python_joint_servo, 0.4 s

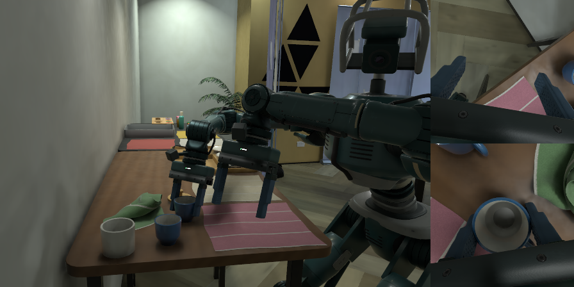R joints 85 32 -85 89 -100 73 -162, 560 -94 832, 27 21 -94, 64 -77 0, 61. L joints 104 31 -92 95 -97 95 -89, 528 148 935, 29 17 -94, 48 -88 -1, 95. Torso joints 264. Base. Camera 809 690 1185, -38 -90 -21, -92 38 2
right.servo_j([1.484, 0.562, -1.482, 1.551, -1.752, 1.280, -2.835])
right.gripper.move(0.061)
left.servo_j([1.817, 0.542, -1.610, 1.650, -1.697, 1.662, -1.558])
left.gripper.move(0.095)
torso.move(0.264)
base.move(0.000, 0.000, 0.000)

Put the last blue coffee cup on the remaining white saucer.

right.servo_j([1.540, 0.572, -1.450, 1.563, -1.704, 1.343, -2.838])
right.gripper.move(0.051)
left.gripper.move(0.091)
